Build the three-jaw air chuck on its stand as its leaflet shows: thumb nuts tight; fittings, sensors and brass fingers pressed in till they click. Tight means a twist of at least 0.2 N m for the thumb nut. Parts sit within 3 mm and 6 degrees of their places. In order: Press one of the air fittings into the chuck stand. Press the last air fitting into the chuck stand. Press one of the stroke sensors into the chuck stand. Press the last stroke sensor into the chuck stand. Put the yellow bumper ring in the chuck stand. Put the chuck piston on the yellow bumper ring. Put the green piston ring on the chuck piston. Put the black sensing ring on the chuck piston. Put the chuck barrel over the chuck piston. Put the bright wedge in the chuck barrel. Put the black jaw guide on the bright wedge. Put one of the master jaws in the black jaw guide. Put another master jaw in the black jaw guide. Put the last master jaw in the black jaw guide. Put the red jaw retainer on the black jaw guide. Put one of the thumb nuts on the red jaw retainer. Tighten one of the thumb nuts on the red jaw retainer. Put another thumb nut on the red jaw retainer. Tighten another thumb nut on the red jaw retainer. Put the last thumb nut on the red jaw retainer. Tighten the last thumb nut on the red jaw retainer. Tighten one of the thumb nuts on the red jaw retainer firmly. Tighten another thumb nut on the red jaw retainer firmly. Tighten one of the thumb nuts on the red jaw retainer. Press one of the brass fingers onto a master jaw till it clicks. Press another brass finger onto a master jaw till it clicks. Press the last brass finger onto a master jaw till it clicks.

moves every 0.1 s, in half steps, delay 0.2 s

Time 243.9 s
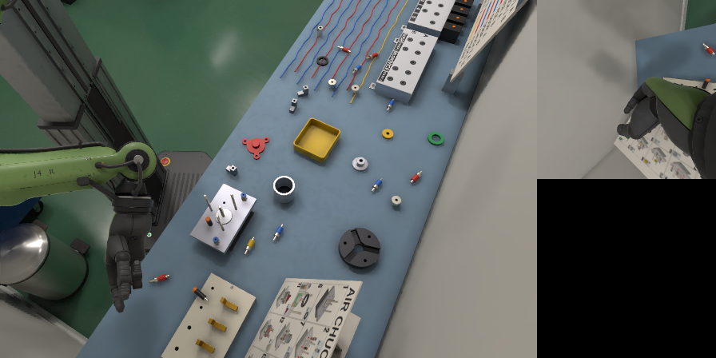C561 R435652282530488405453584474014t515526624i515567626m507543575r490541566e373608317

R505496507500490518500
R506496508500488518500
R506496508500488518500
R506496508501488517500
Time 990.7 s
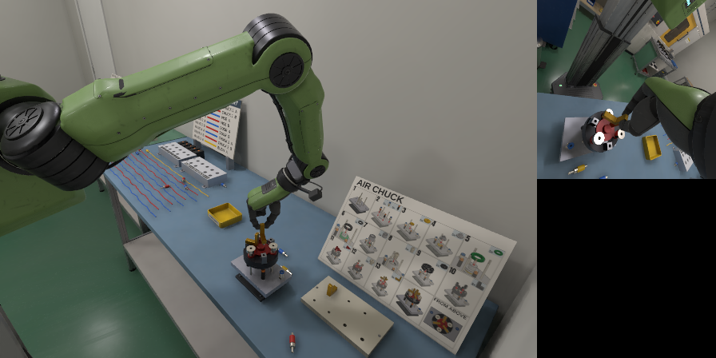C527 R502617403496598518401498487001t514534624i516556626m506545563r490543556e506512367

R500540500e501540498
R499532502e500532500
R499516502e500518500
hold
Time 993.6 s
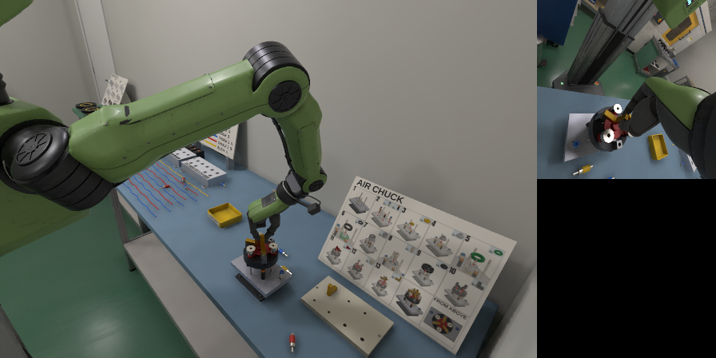C527 R503627403496598518401499487001t515535623i516556626m506545563r490543556e506521367

R502500501
hold
hold
hold
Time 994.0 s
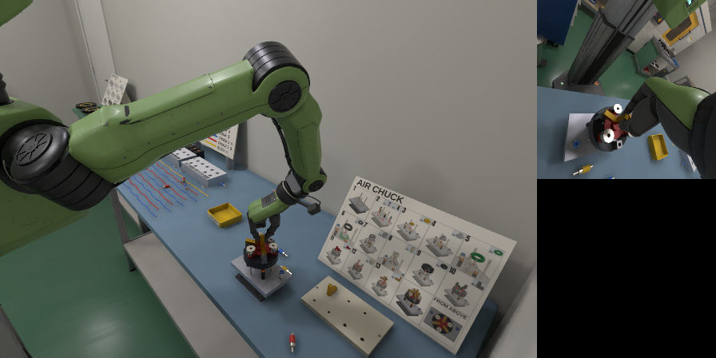C527 R503627403497598518401499487001t515534623i516556626m506545563r490543556e506521367

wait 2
R500498500
R500496500
R500494500
hold
Rt501510497
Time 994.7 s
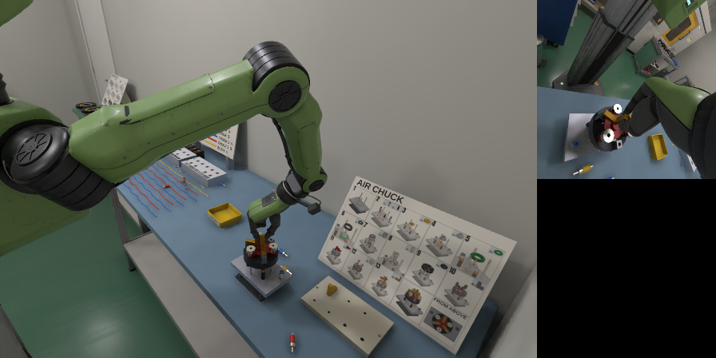C527 R503626403496598518401499487001t515534623i516556626m506545563r490543556e506521367

hold
hold
hold
hold
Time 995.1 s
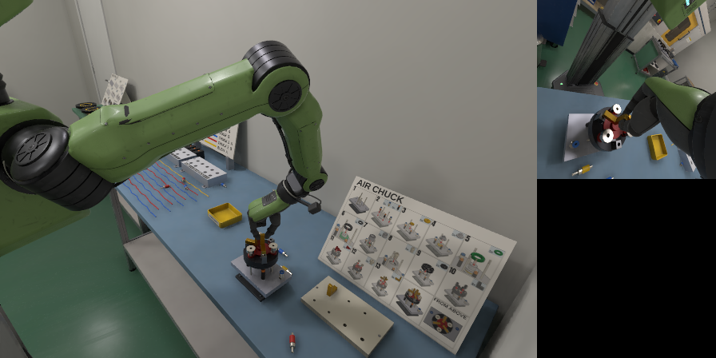C527 R503626403496598518401498487001t515534623i516556626m506545563r490543556e506520367

hold
hold
hold
hold
R500498500
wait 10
R500500500
R500502500
R500504500
R500504500
R497504501
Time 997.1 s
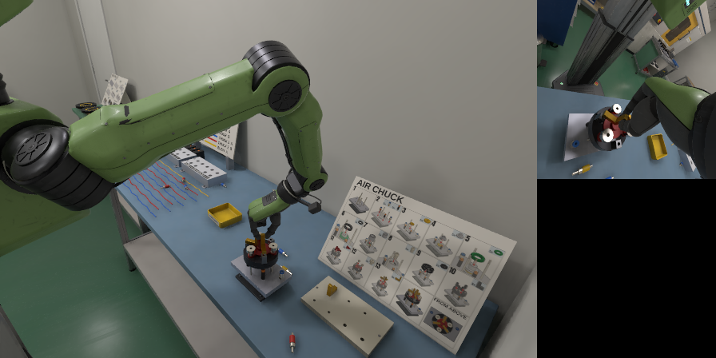C527 R503626403496598518401499487002t515534623i516556626m506545563r490543556e506521367

hold
hold
R500498500
hold
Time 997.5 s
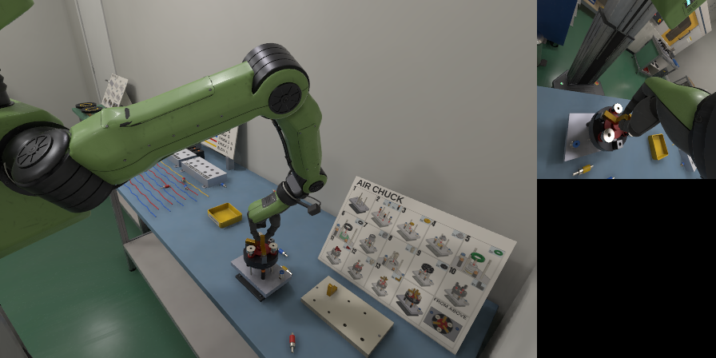C527 R503627403496598518401499487002t515534623i516556626m506545563r490543556e506521367

hold
R500500500
R500502500
R500504500
R500506500
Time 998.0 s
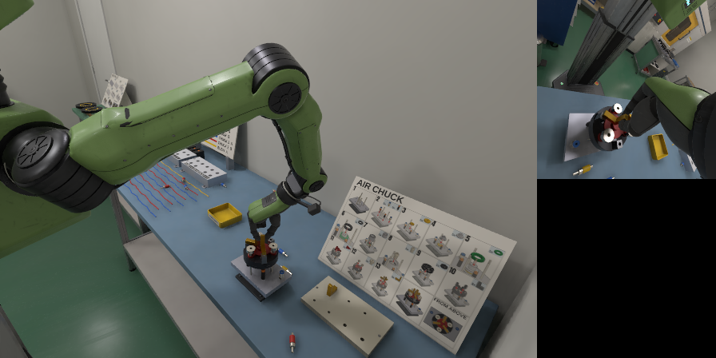C527 R503627403496598518401499487002t515534623i516556626m506545563r490543556e506521367

R500506500
R499504502
hold
hold
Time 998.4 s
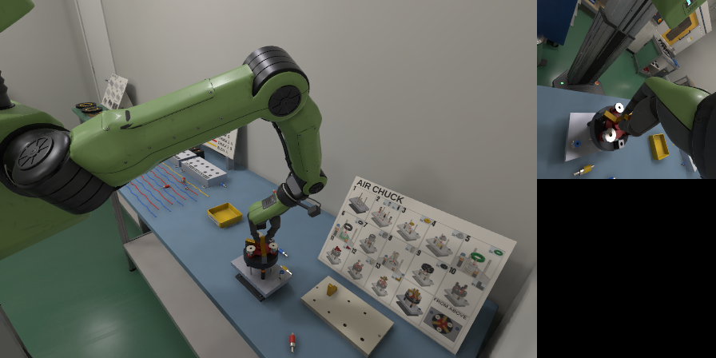C527 R503628403496598518401499487002t515534623i516556626m506545563r490543556e506522367

hold
hold
R500500500500496500500
R498500499500492500500
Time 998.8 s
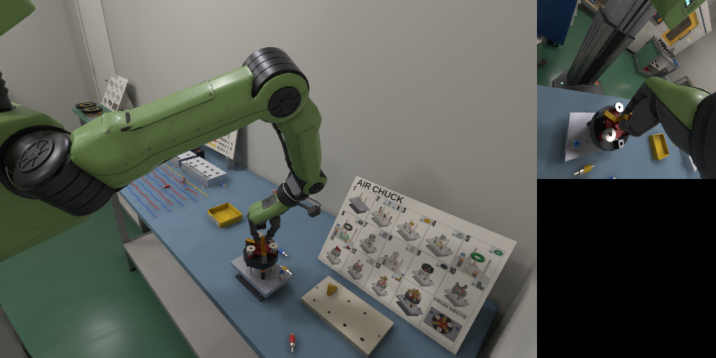C527 R503628403496598518401499487002t515534623i516556626m506545563r490543556e506523367

R497500501500490500500
R497500501500492500500
hold
hold
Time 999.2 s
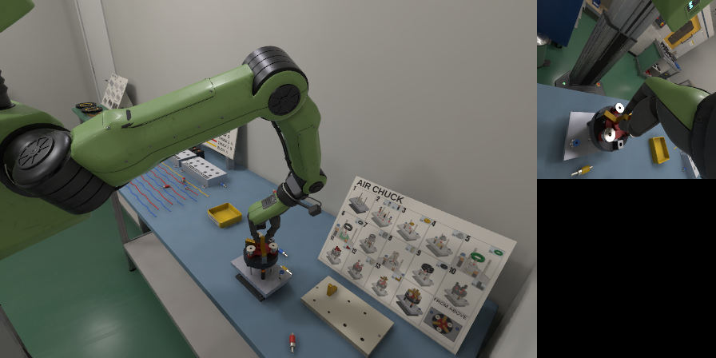C527 R503628403495598518402499482002t515534623i516556626m506545563r490543556e506522369

hold
Rt500505498i501494498
Rt499500500i500499500
Rt500498500i500502500
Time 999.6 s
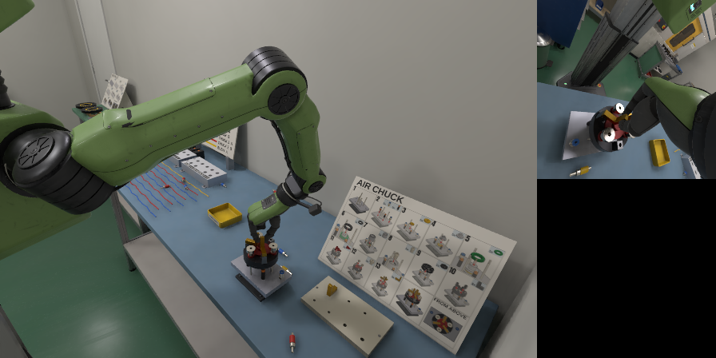C527 R503628403495598518402498480002t515534623i516556626m506545563r490543556e506523370

Rt500498500i499503500
Rt501497500i500504500
Rt500495500i499508499m500500502r500499502
Rt500496501i499506500m500501504r500498506
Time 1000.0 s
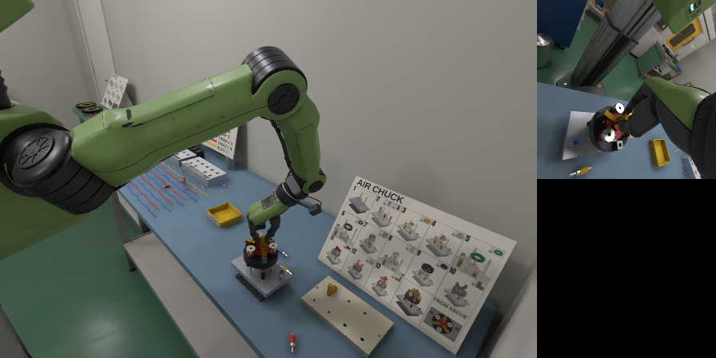C527 R503628403495598518402498480005t515532623i516558626m506545563r490543556e506522370

Rt500499501m500499504r500497507
Ri500501500m500498507r500498506
Rm500499506r500499504
Rm500501504r500500503
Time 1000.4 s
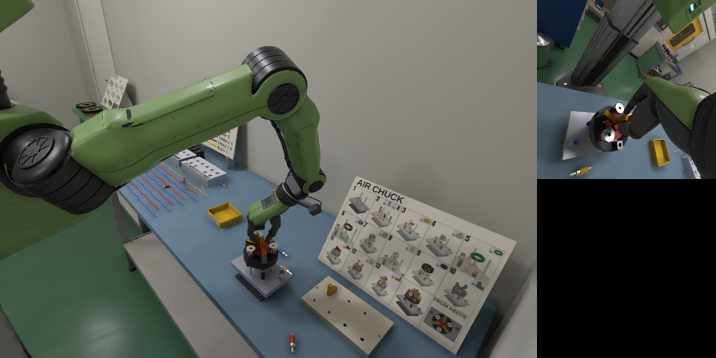C527 R503628403495598518402498480012t515528624i515565626m507545567r490541562e506522370

Rm500500502
Rm500500502
hold
Rm500500502
hold
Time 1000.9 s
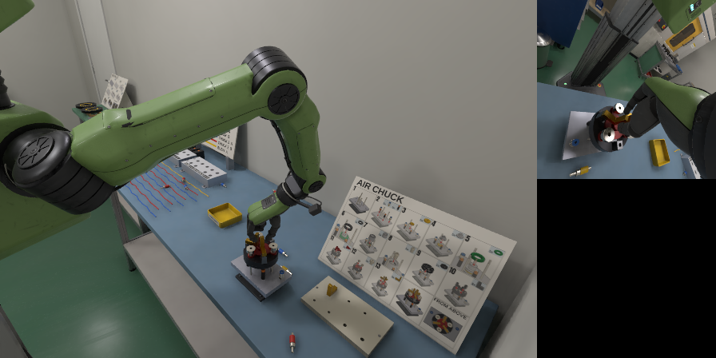C527 R503628403495598518402498480011t515529624i515565625m507544573r490540566e506522370

hold
R503500493500500506500
R506500483500500511500
R508500479500502511500
R508500479498502510500t500505500i500496500
R506500479498502510500i500495500
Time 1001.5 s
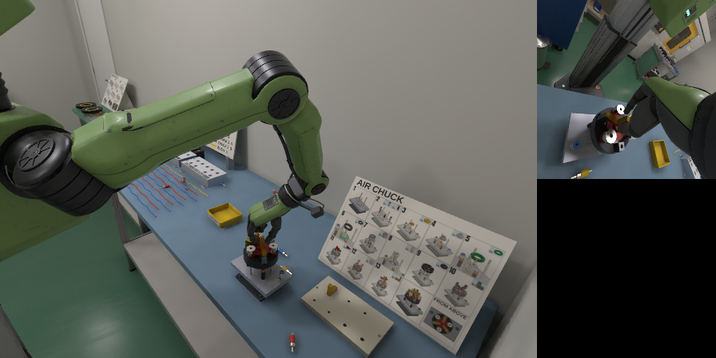C527 R503628402491598518402494481011t515529624i515565625m507544574r490540566e506525368

R505500481499500508500t500505500i500495500
R504500489500500504500t500505500i501495500
Rt500505500i501495500
Rt500505500i501495500
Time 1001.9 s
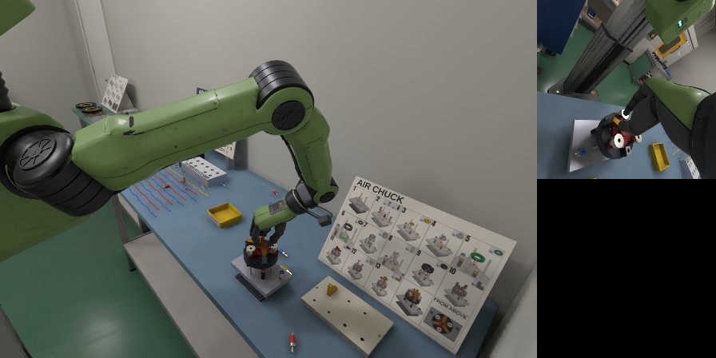C527 R504628397484597518403487482003t515534625i515560626m507544574r490540566e509527364

Rt500505500i500495500
Rt500505500i500495500
Rt500504499i500495499
Rt502519493i504481492m500500498r500500498
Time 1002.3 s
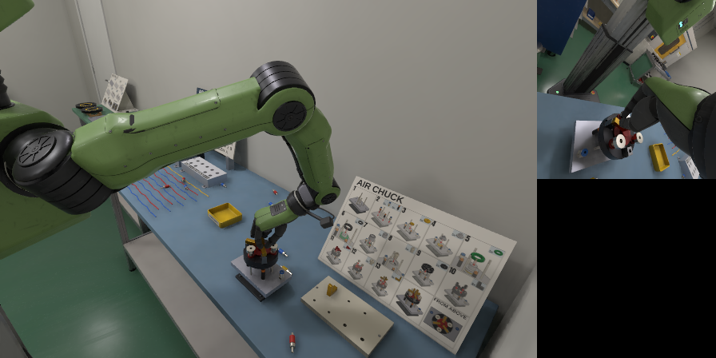C527 R505628397483597518403487482000t515540625i516555626m507544574r490540566e509527364

Rt504533483i507467481m500500497r500500497
R500502500t503527487i505474486m500500497
R498506499t502518492i503483492m500500497r500500497
R498508499500500500500t502508497i502492497m500500497r500500497
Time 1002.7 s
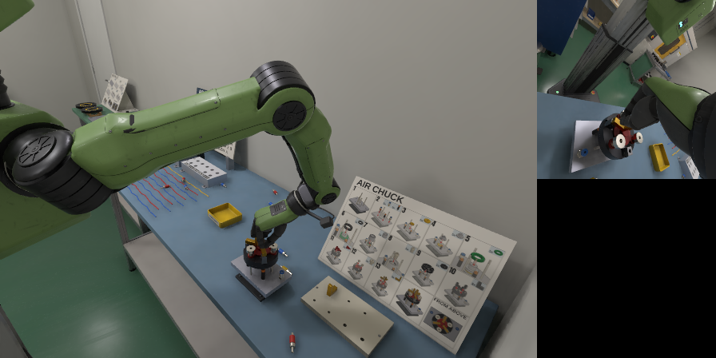C527 R505628397484597518403487482000t514543624i517551625m507544572r490540563e509527364

R499510502501500498500t501501499i500498500m500500497
R499512502m500500497r500500497
R499510502499500497500m500500497r500501498
R500510500499500497500m500500498
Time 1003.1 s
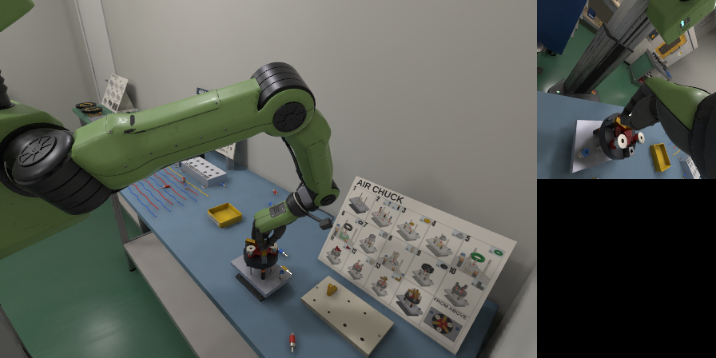C527 R504630397484597518403488482000t514542624i518552626m507544569r490540561e509528365

R498510499500500496500m499500500r500501501
R498510499t502511496i502491496m500500502
R500510500t504527487i505474486m500500501
R500508500t507541475i509462472m500500499r500500499
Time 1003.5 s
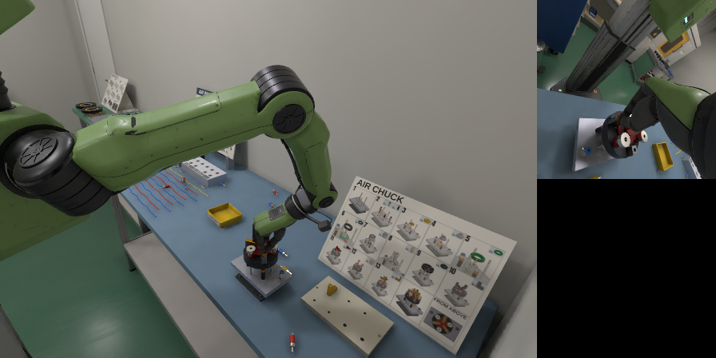C527 R504632397487598518402490482000t514541624i517552626m506544567r490541559e509528366

R500500500t508543473i509460470r500501498
Rt509542474m500500497
Rt509542474i510459471r500501498
Rm500501498r500501498
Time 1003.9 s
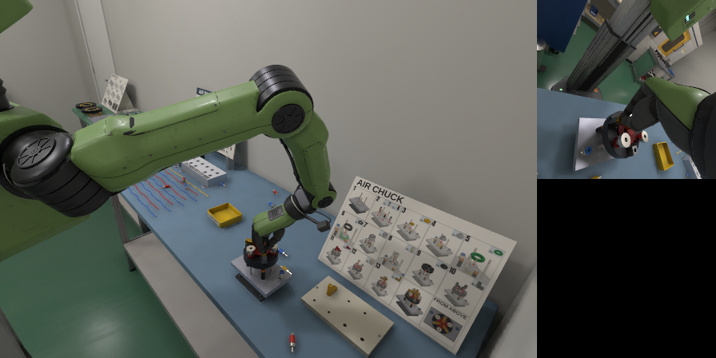C527 R504632397487598518402490482000t512543623i517550625m506544566r490542559e509529366

Rt509542474m500501498
Ri510457470
R498498499
R499488497e500488500
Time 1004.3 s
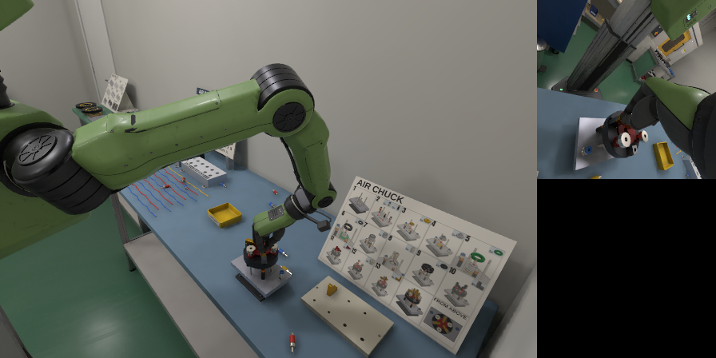C527 R505632397487598518402490482000t512545623i517552626m506545563r490543556e509528366

R498472499e500472500
R498454499500498500500t509529484i507465480e500460500
R498446499t512527482i505478482e499454497
R500444500t512525483i505480483e500450496
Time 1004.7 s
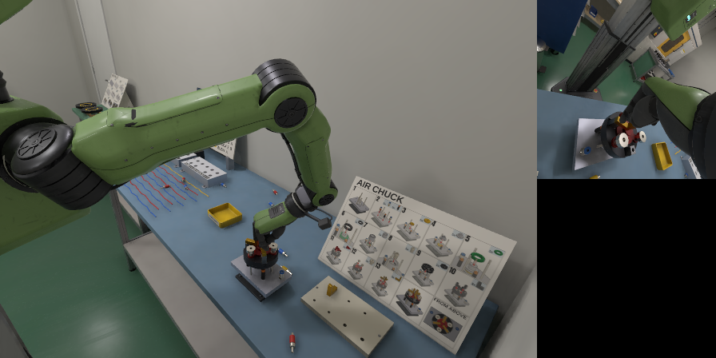C527 R504628397487598518402490482000t508558617i520533617m506546562r490543556e509523366

R501450498t506486507i497516507m500498504r500499502e501452496
R499454497t511525484i505479483m500497505r500498504e501456498
R499462497t512527482i506476480m500498503r500499502e502458501
R498478499t507489505i498512505m500499504r500499502e501472503
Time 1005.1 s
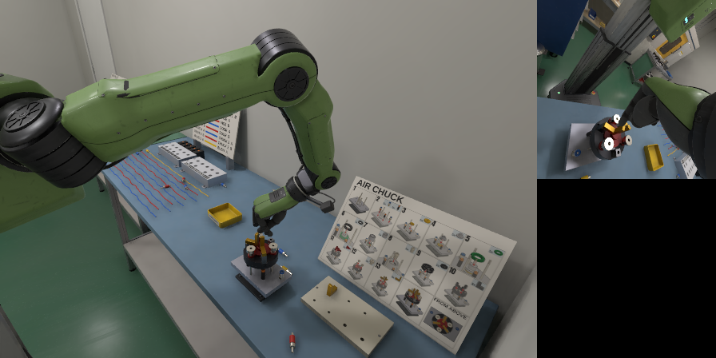C527 R505617397486597518402489481000t508554619i519539621m506546563r490543557e509513366

Rt506486507i497518508m500498507r500499503
R500500500t506486506i498518507m500498508r500499505
Rm500499507r500499505
Rm500500505
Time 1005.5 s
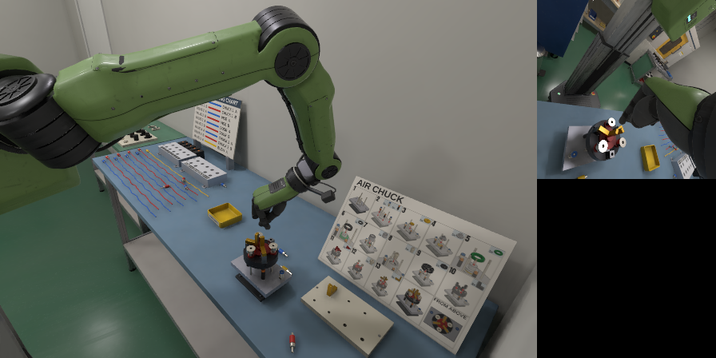C527 R504613397487598517402490481000t508551621i519541622m506545566r490541560e509509366

Rt506493503i500509503r500500502
hold
Rt505494503m500500501r500500501
hold
Ri500509503
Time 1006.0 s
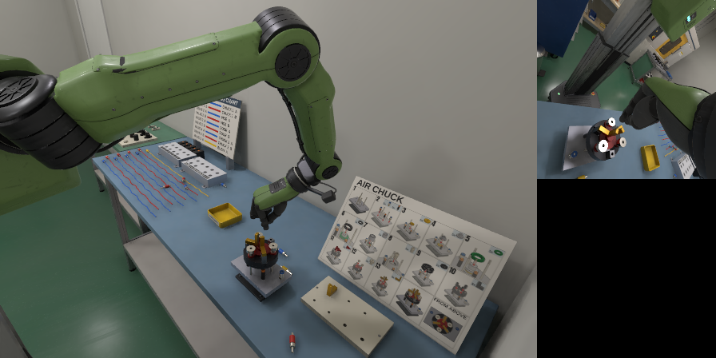C527 R504613397486598517402490481000t508547622i519544623m506544574r490540566e509509366

hold
Rt504494502 B500500502
Ri501508502 B500500508
B500500517
B500500526
Rt503496501 B500500534
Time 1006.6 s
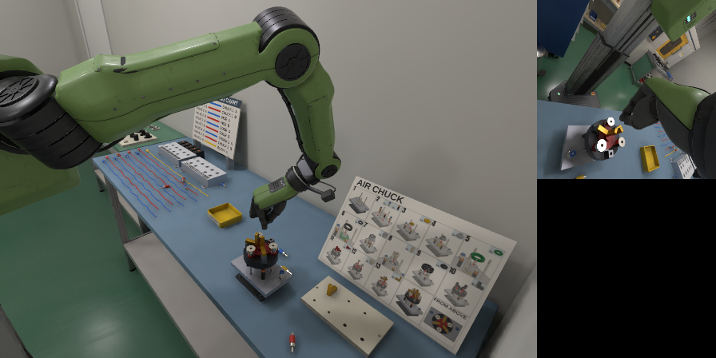C527 R504613398486597517403490480000t508545623i519546624m506544574r490540566e509509367

R497498503 B500500541
Rt503496501 B500500548
B500500555
Ri501507502 B500500561
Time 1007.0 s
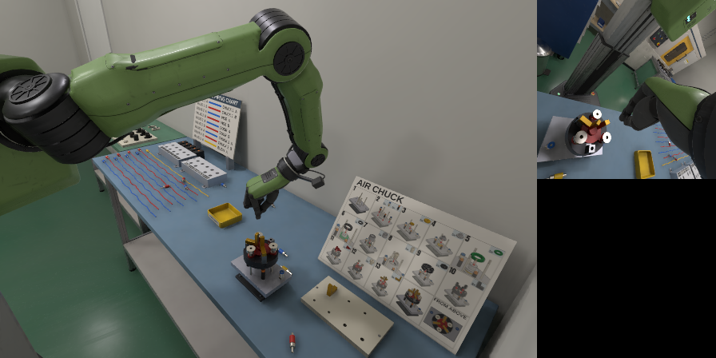C527 R497613413484598515406490468000t508545622i520545624m506544574r490540566e506509383

Rt503497501 B500500567
B500500572
B500500576
Ri501506502 B500500580
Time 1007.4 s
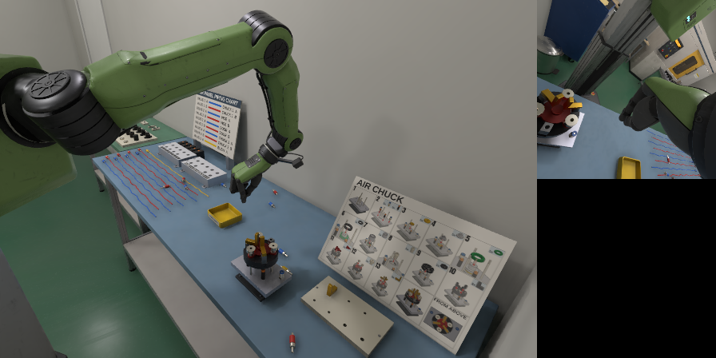C527 R487613431482598512413490453000t509544622i520545624m506544574r490540566e501509400

Rt502498501m500500499 B500500582
Rr500500499 B500500585
B500500585
Rt502498501 B500500585
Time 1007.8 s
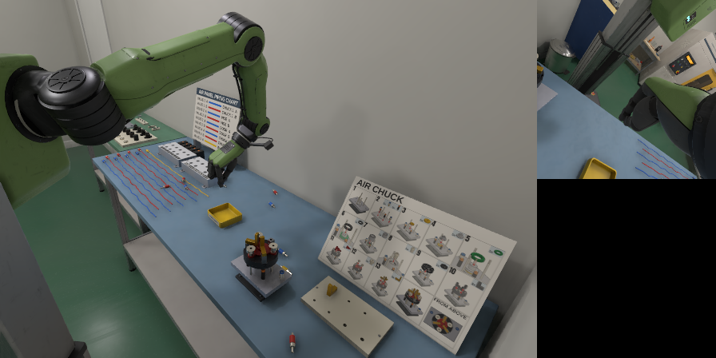C527 R463613456479598507428490431000t509544622i521547624m506544573r490540566e483509432

B500500584
Ri500504501 B500500582
B500500581
B500500578
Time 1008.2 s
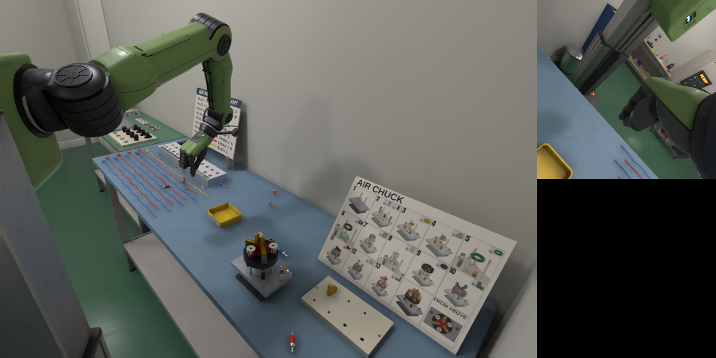C527 R439613471478598502445490417000t509543623i521548625m506544573r490540565e467509450

B500500574
Rr500500501 B500500568
B500500563
B500500556
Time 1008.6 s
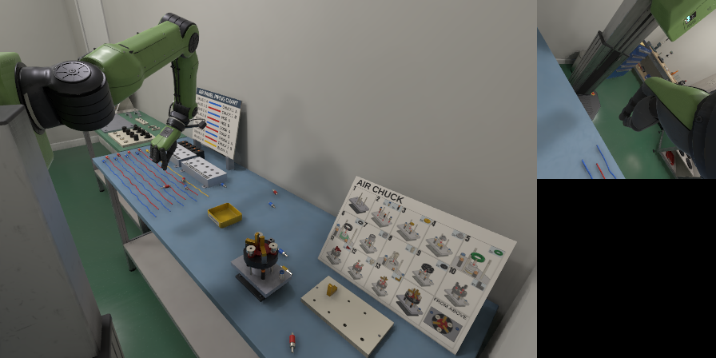C527 R409613481478598497467490406000t509543623i520547625m506544573r490540565e438509469

Rt502499500 B500500549
B500500542
Rt502500501i500504501 B500500536
Rt502501500i500503500r500500499 B500500528
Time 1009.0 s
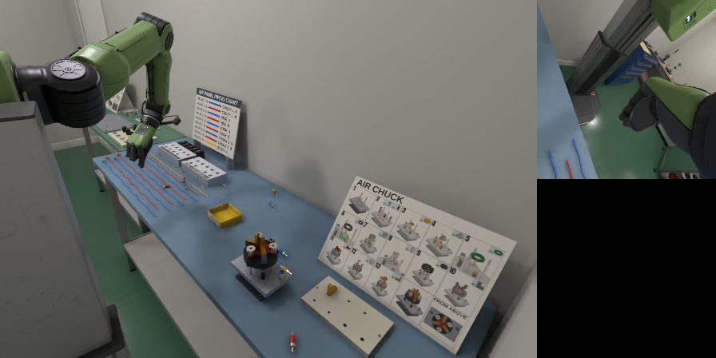C527 R390613483479598494482490402000t509543623i520547625m506544573r490540566e421509476

R502500501 B500500519
Rt502499500i500505501 B500500510
Rt502500500i500505501 B502500503
Ri500504501 B509500500
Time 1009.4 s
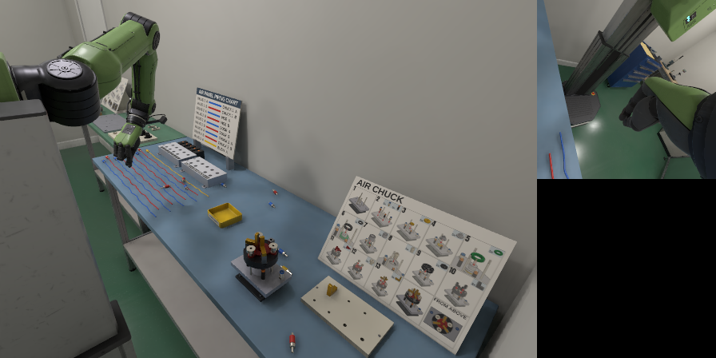C527 R383613483479598492488490401000t509543623i520547624m506544573r490540565e414509478

B521500499
B533500500
B543500500
B551500500
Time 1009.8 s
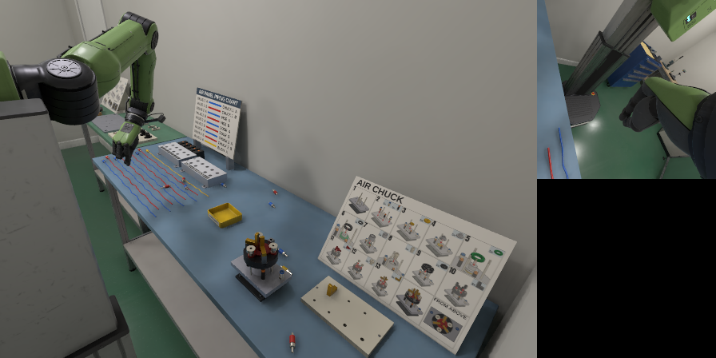C527 R378612489479597493488490401000t509542623i520547624m506544573r490540565e408509484

B559500500
B564500501
B567500501
B567500501
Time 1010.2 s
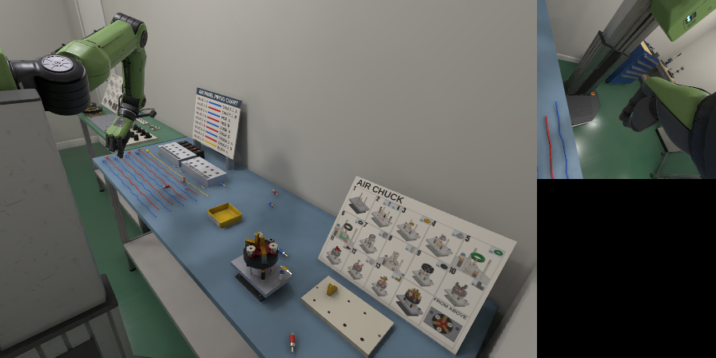C527 R365613505479598492488490401000t509542623i520547624m506544573r490540565e397509497

B566500500
B562500500
B557500500
B548500501
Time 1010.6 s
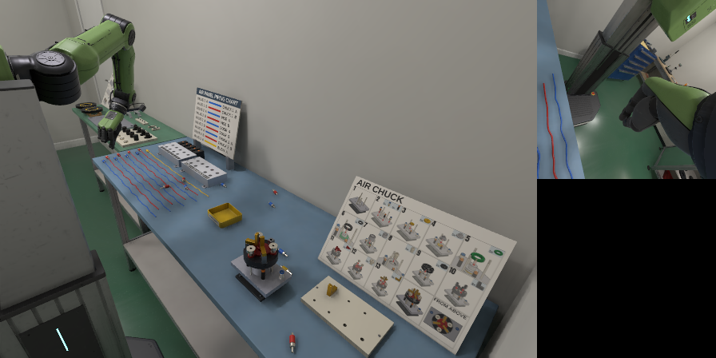C527 R344613530479598492488490401000t509542623i520547624m506544573r490540565e375509524

B540500501
B529500500
Ri501504501 B517500500
B506500499
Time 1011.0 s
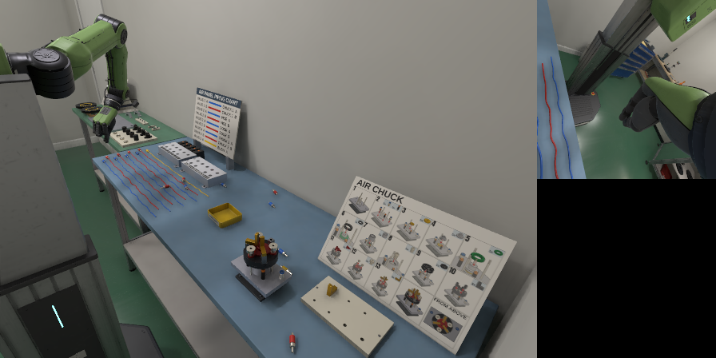C527 R334613543480598492489489401000t509542623i520547624m506544573r490540565e366509536

B500500495
B499500488
Ri500504501 B500500479
B500500471
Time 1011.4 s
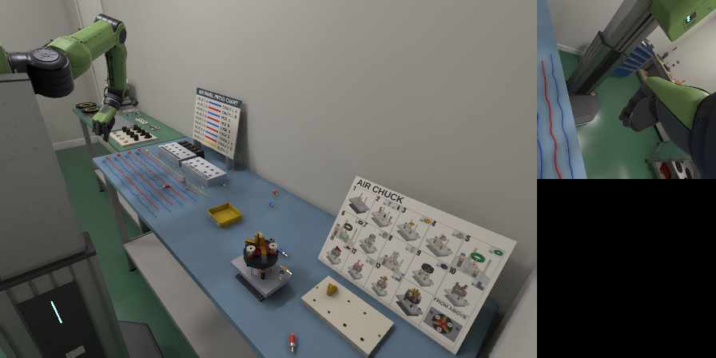C527 R334613544479598493487490401000t509542623i521547624m506544573r490540565e365509539

R501502503 B500500463
B500500456
B500500450
B500500444
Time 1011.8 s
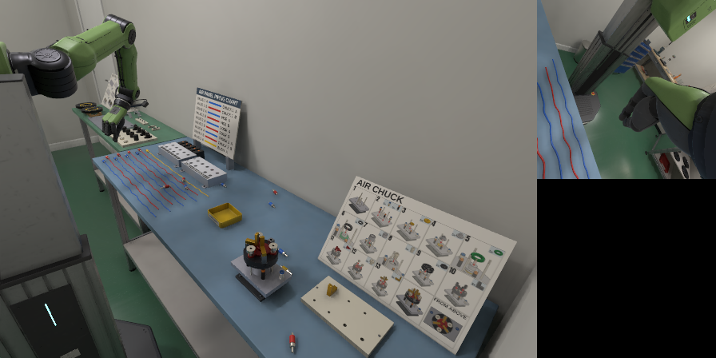C527 R345613544479598494479489403000t509542623i520547624m506544573r490540565e373509536

R500500500500502500500 B500500438
R500500500 B500500432
B500500427
B500500423
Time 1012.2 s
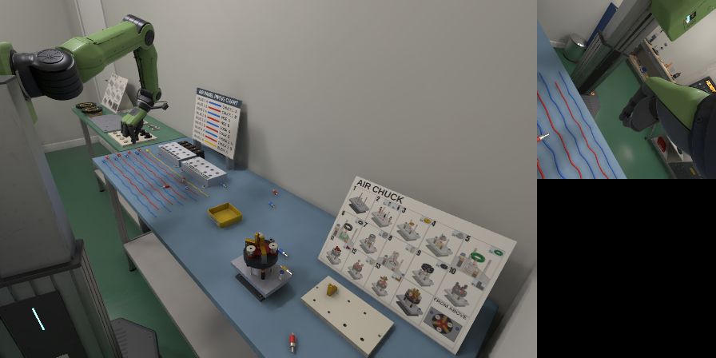C527 R366613541478598498462490408000t509542623i520547624m506544573r490540565e392509529

B500500421
B500500418
B500500416
B500500415
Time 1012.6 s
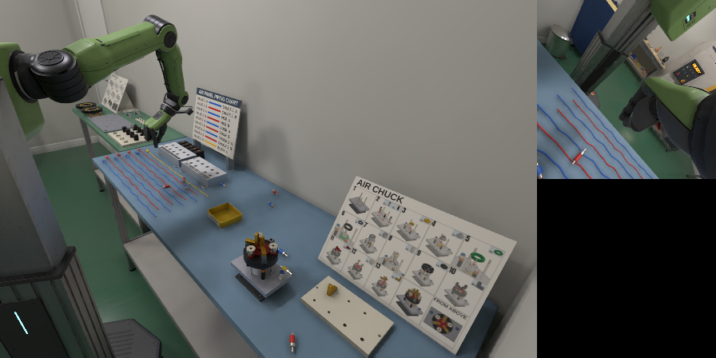C527 R397613528478597504439489421000t509542623i520547624m506544573r490540565e421509508

B500500414
B500500414
B500500415
B500500418
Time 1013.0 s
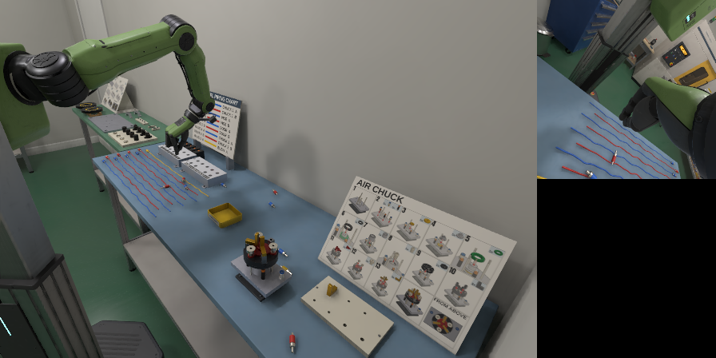C527 R420613512479597509424489436000t509542623i520547624m506544573r490540565e437509490

B500500420
B500500424
B500500428
B500500433
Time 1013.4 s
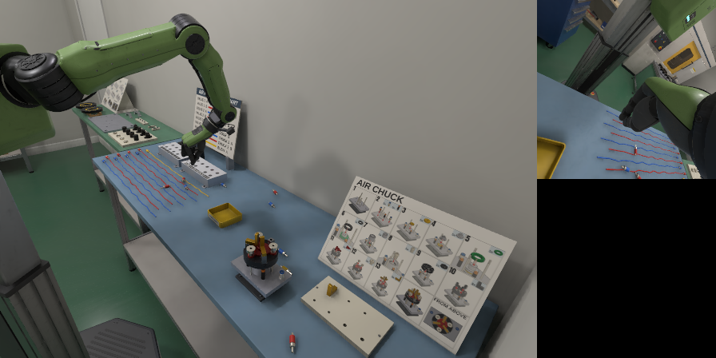C527 R440613488482597513411489457000t509542623i520547624m506544573r490540565e451509463

B500500438
Rt503501501 B500500444
B500500450
Ri500504501 B500500457
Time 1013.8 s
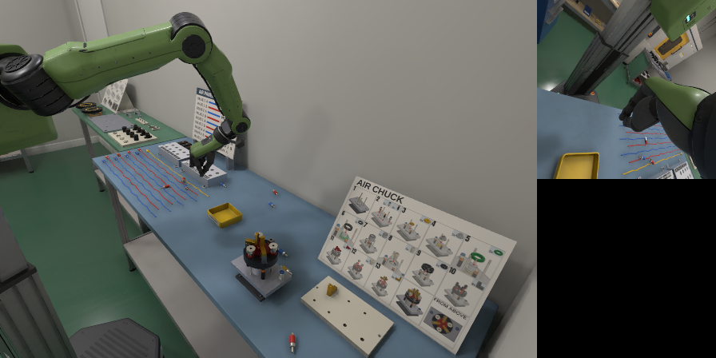C527 R451613466485597517404489475000t509542623i520547624m506544573r490540565e458509438

Rt502499500i499505501 B500500465
Rm500500501r500500501 B500500473
Ri500505501 B500500479
R499498504500498500500 B500500487
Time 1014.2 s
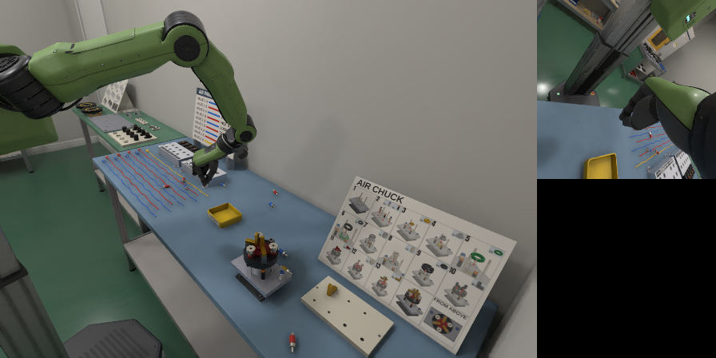C527 R457613451487597518401489487000t509542623i520547625m506544573r490540565e459509420

Rt503501500i501504501
hold
hold
hold
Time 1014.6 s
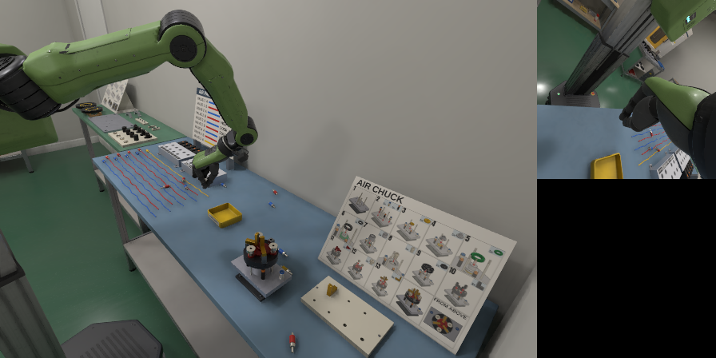C527 R457613448488597519401490489000t509542623i520547625m506544574r490540566e459509417

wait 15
Rt502500500
hold
hold
Rm500500499
Rt502501500i500503501r500500499
hold
hold
hold
Ri500503500
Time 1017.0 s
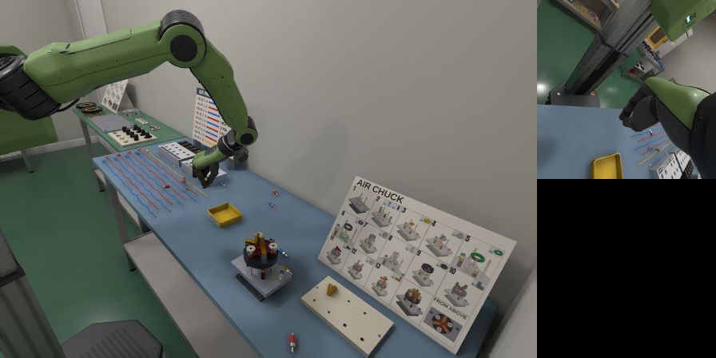C527 R457613449488597519401490489000t509543623i520547625m506544573r490540565e459509417

hold
hold
hold
hold
hold
Rt502500500
hold
hold
Ri501504501
Rt502501500
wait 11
Ri500503501
hold
hold
hold
hold
R500510500e500510500
R500528500e500528500
R500544500e500542500
R499552502t503501500e501548503
